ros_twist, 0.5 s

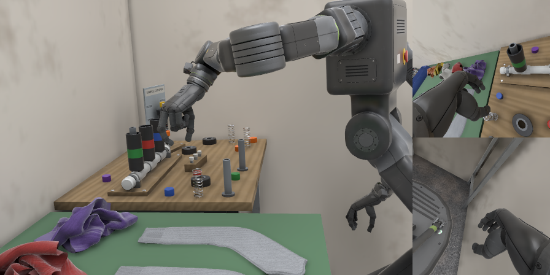R 59 -280 477, 0 0 -100, 100 0 0, 40, tips 15 20 124, 21 74 126, 4 75 125, -12 75 122, -28 77 109. L 367 417 948, 1 0 -100, -49 -87 -1, 39, tips 15 -20 125, 24 -74 125, 6 -74 125, -10 -40 66, -21 -39 60. Base. Camera -281 1353 1180, 51 -84 -20, -86 -51 -6

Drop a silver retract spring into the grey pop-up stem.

right_twist: {linear: {x: 0.000, y: 0.000, z: 0.000}, angular: {x: 0.00, y: 0.00, z: 0.00}}
right_gripper: {position: 0.040}
right_thumb: {thumb_x: 0.000, thumb_y: 0.000, thumb_z: 0.000}
right_index: {index_x: 0.000, index_y: 0.000, index_z: 0.000}
right_middle: {middle_x: 0.000, middle_y: 0.000, middle_z: 0.000}
right_ring: {ring_x: 0.000, ring_y: 0.000, ring_z: 0.000}
right_little: {little_x: 0.000, little_y: 0.000, little_z: 0.000}
left_twist: {linear: {x: -0.073, y: 0.005, z: -0.060}, angular: {x: -0.01, y: -0.01, z: 0.67}}
left_gripper: {position: 0.038}
left_thumb: {thumb_x: 0.000, thumb_y: 0.000, thumb_z: 0.000}
left_index: {index_x: 0.000, index_y: 0.000, index_z: 0.000}
left_middle: {middle_x: 0.000, middle_y: 0.000, middle_z: 0.000}
left_ring: {ring_x: 0.000, ring_y: 0.000, ring_z: 0.000}
left_little: {little_x: 0.000, little_y: 0.000, little_z: 0.000}
cmd_vel: {linear: {x: 0.000, y: 0.000}, angular: {z: 0.000}}
